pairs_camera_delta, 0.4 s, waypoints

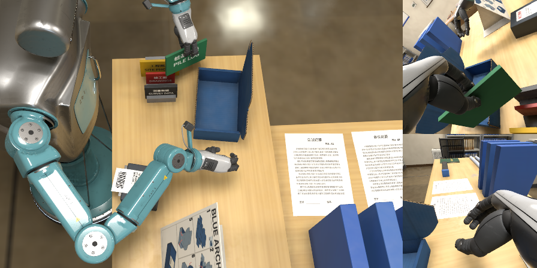R 67 58 1380, 25 -20 95, 88 45 -14, 30, tips 15 24 124, 21 69 125, 4 70 125. L -50 -263 1480, -3 46 89, -51 -77 38, 3, tips 15 -38 124, 21 -56 125, 4 -57 125. Base. Camera 1453, 6 -41 -91

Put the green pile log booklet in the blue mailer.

R: position x=+0 y=+0 z=+0 rotation rx=+0.1 ry=+0.0 rz=+0.0 grip=-1 thumb thumb_x=+0 thumb_y=+0 thumb_z=+0 | L: position x=+57 y=+61 z=+2 rotation rx=-6.0 ry=-0.5 rz=-30.3 grip=-3 thumb thumb_x=+1 thumb_y=-16 thumb_z=-6 index index_x=-1 index_y=+10 index_z=-4 middle middle_x=+0 middle_y=+5 middle_z=-2 | base forward=+0 left=+0 turn_left=+0.0
